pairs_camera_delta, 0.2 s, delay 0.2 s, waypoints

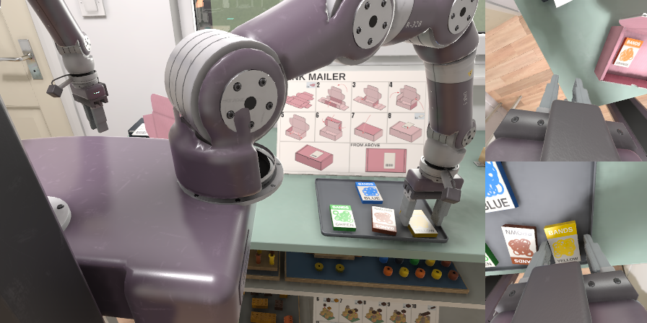R 408 130 715, 4 85 52, 100 -1 -5, 62. L -410 -102 890, 4 85 53, 77 31 -55, 28. Base. Camera 524, -4 -85 -52

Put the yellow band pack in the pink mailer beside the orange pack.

R: position x=-1 y=+4 z=+3 rotation rx=+0.0 ry=-0.2 rz=+0.2 grip=-8 | L: position x=+0 y=+0 z=+1 rotation rx=-0.1 ry=+0.1 rz=-0.4 | base forward=+0 left=+0 turn_left=+0.0
